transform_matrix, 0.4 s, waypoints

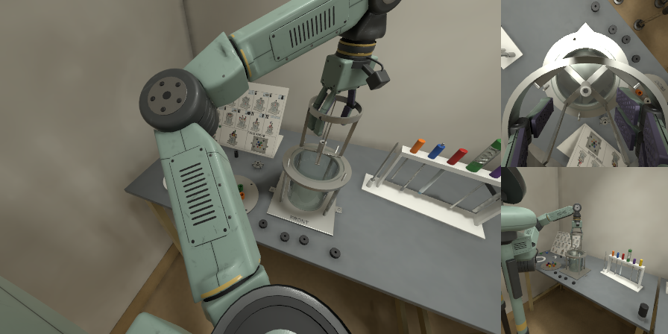R 685 -3 1104, 1 0 -100, -70 71 -1, 76. Base. Head 22 45. Camera 232 30 1351, 66 26 -70, 37 -93 0
matrix: -0.713 -0.702 0.006 0.685 -0.702 0.713 -0.004 -0.003 -0.002 -0.007 -1.000 1.104; gripper: 0.076
base: 0.000 0.000 0.000
head: 0.378 0.778

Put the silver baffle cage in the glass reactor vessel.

matrix: -0.711 -0.703 0.005 0.685 -0.703 0.711 -0.003 -0.003 -0.001 -0.005 -1.000 1.102; gripper: 0.082
